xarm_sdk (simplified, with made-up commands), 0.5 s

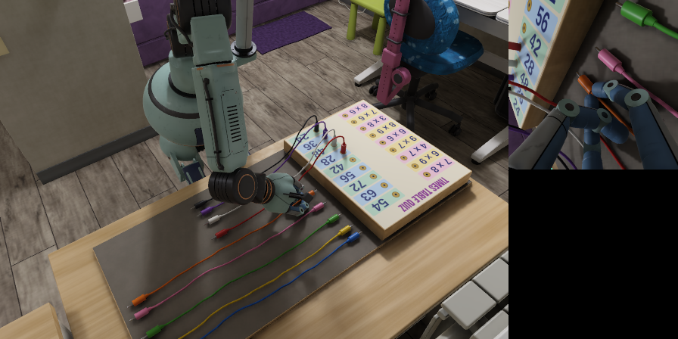R 463 12 23, -2 73 -68, 1 -68 -73, 14, tips 0 28 101, 8 2 145, -9 3 145. Base. Camera 948 -387 780, -61 34 -72, 54 84 -7
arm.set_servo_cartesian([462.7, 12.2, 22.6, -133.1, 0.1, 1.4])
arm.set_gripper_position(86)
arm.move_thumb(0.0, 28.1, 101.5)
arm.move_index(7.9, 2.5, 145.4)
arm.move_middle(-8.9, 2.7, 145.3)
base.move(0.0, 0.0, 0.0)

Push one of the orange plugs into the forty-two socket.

arm.set_servo_cartesian([462.5, 13.6, 19.7, -133.1, 0.2, 1.5])
arm.set_gripper_position(0)
arm.move_thumb(0.0, 28.0, 101.9)
arm.move_index(-4.3, 1.7, 138.5)
arm.move_middle(4.5, 1.0, 138.2)
base.move(0.0, -0.1, 0.0)
